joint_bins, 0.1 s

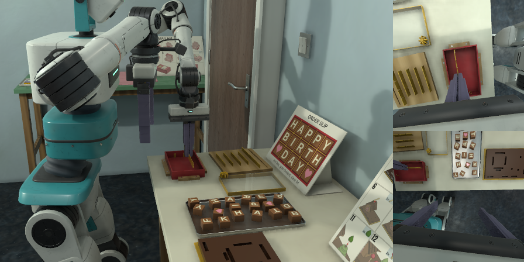R joints 122 71 -87 137 -57 104 -109, 260 -260 245, 0 0 -100, 0 -100 0, 128. L joints 118 12 -128 111 -71 52 2, 373 49 52, 0 0 -100, -99 -16 0, 1. Torso joints 379. Base. Camera 335 -1200 562, 5 94 -33, 100 -5 2

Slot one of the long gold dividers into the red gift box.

128 128 128 128 128 128 128 255 127 127 128 127 127 128 128 6 128 128 128 128
